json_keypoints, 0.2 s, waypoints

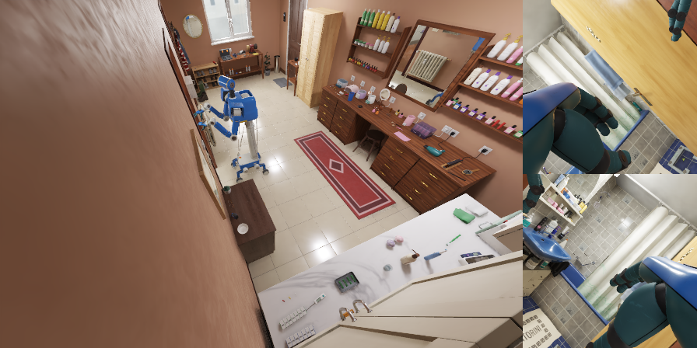R 553 -120 284, 51 18 -84, 79 29 54, 96, tips 15 -12 123, 21 106 124, 4 106 125. L 553 121 285, 51 -19 -84, -79 28 -54, 33, tips 15 -23 124, 21 -71 125, 4 -71 125. Base. Camera 386 2118 1570, -17 -61 -77, -94 35 -6
{"right": {"points": [491.7, -142.4, 385.4, 506.7, -136.9, 253.1, 598.5, -103.8, 315.7], "thumb": [15.1, -12.1, 123.1], "index": [21.2, 105.7, 124.2], "middle": [4.0, 106.4, 125.3]}, "left": {"points": [491.9, 143.1, 385.5, 532.4, 128.2, 270.5, 574.0, 113.2, 299.2], "thumb": [15.2, -23.1, 124.1], "index": [21.1, -70.5, 124.9], "middle": [4.2, -71.1, 124.9]}, "base": [0.0, 0.0, 0.000]}

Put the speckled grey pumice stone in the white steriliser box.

{"right": {"points": [491.0, -142.5, 385.8, 506.0, -137.0, 253.4, 597.8, -103.9, 316.1], "thumb": [15.0, -12.0, 123.1], "index": [21.2, 105.6, 124.3], "middle": [4.0, 106.3, 125.3]}, "left": {"points": [491.1, 142.9, 385.9, 531.7, 128.1, 270.9, 573.3, 113.1, 299.5], "thumb": [15.1, -23.3, 124.0], "index": [21.1, -70.6, 124.9], "middle": [4.2, -71.4, 124.7]}, "base": [61.8, 0.8, 0.000]}
